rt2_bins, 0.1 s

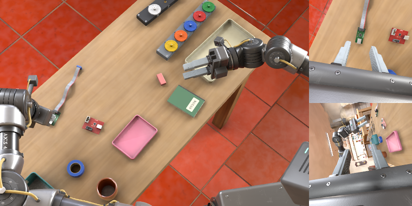R 556 136 168, -13 99 -8, -1 -8 -100, 46. L 508 584 95, 28 -16 -95, -51 -86 0, 44. Camera -38 358 1314, 40 -9 -91, -15 -99 2

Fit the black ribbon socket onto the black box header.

0 128 128 128 128 128 128 149 128 128 128 128 128 128 153
